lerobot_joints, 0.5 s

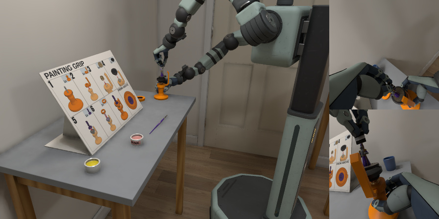R joints 71 -2 53 53 -22 -5 -15, 530 206 841, -26 87 -41, 95 30 4, 25, tips 14 21 105, 18 58 105, 4 57 105, -9 56 102. L joints 143 -10 -11 118 -14 12 21, 528 201 977, 3 -18 -98, -97 -23 1, 0, tips 13 -33 104, 20 -45 105, 5 -41 105, -8 -36 47. Torso joints 744. Base. Camera -244 1151 1258, 57 -72 -40, -78 -62 0
{"right_j1.pos": 70.6, "right_j2.pos": -2.3, "right_j3.pos": 53.5, "right_j4.pos": 53.4, "right_j5.pos": -22.2, "right_j6.pos": -4.8, "right_j7.pos": -15.0, "right_grip.pos": 30, "right_thumb_x.pos": 13.6, "right_thumb_y.pos": 20.6, "right_thumb_z.pos": 104.8, "right_index_x.pos": 17.9, "right_index_y.pos": 58.4, "right_index_z.pos": 105.1, "right_middle_x.pos": 3.6, "right_middle_y.pos": 57.1, "right_middle_z.pos": 104.8, "right_ring_x.pos": -9.3, "right_ring_y.pos": 55.7, "right_ring_z.pos": 101.6, "left_j1.pos": 143.2, "left_j2.pos": -9.8, "left_j3.pos": -11.4, "left_j4.pos": 117.7, "left_j5.pos": -14.3, "left_j6.pos": 11.7, "left_j7.pos": 20.7, "left_grip.pos": 0, "left_thumb_x.pos": 12.9, "left_thumb_y.pos": -33.2, "left_thumb_z.pos": 104.3, "left_index_x.pos": 20.1, "left_index_y.pos": -45.0, "left_index_z.pos": 105.2, "left_middle_x.pos": 4.7, "left_middle_y.pos": -41.4, "left_middle_z.pos": 104.9, "left_ring_x.pos": -8.4, "left_ring_y.pos": -35.7, "left_ring_z.pos": 47.0, "t1.pos": 744.3, "forward.pos": 0.0, "left.pos": 0.0, "turn_left.pos": 0.0}

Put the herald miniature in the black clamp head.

{"right_j1.pos": 70.1, "right_j2.pos": -2.5, "right_j3.pos": 53.4, "right_j4.pos": 52.6, "right_j5.pos": -21.7, "right_j6.pos": -5.2, "right_j7.pos": -14.7, "right_grip.pos": 11, "right_thumb_x.pos": 13.9, "right_thumb_y.pos": 34.3, "right_thumb_z.pos": 101.6, "right_index_x.pos": 17.9, "right_index_y.pos": 50.2, "right_index_z.pos": 103.1, "right_middle_x.pos": 3.7, "right_middle_y.pos": 53.1, "right_middle_z.pos": 103.4, "right_ring_x.pos": -11.2, "right_ring_y.pos": 56.3, "right_ring_z.pos": 102.0, "left_j1.pos": 143.0, "left_j2.pos": -9.6, "left_j3.pos": -11.6, "left_j4.pos": 117.3, "left_j5.pos": -14.4, "left_j6.pos": 11.5, "left_j7.pos": 20.5, "left_grip.pos": 0, "left_thumb_x.pos": 13.0, "left_thumb_y.pos": -40.6, "left_thumb_z.pos": 102.2, "left_index_x.pos": 19.5, "left_index_y.pos": -42.4, "left_index_z.pos": 104.2, "left_middle_x.pos": 4.8, "left_middle_y.pos": -36.9, "left_middle_z.pos": 102.8, "left_ring_x.pos": -8.3, "left_ring_y.pos": -35.8, "left_ring_z.pos": 47.0, "t1.pos": 744.0, "forward.pos": -0.1, "left.pos": 0.1, "turn_left.pos": 0.0}
